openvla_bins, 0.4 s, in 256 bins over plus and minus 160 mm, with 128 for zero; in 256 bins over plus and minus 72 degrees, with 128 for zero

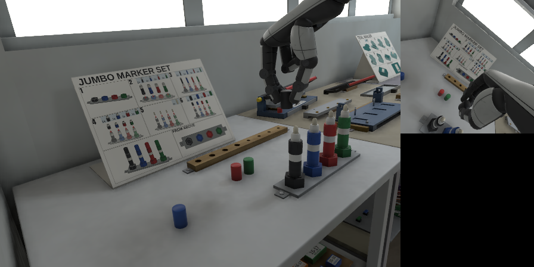R 182 -84 576, 9 94 33, -64 -20 74, 13, tips 22 47 176, 33 82 178, 7 81 178, -15 61 79, -31 60 72. Base. Camera 1167, -10 -94 -32

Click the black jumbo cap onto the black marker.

131 137 97 128 128 128 0 128 128 128 128 128 128 128 128 128 128 128 128 128 128 128 128 128 128
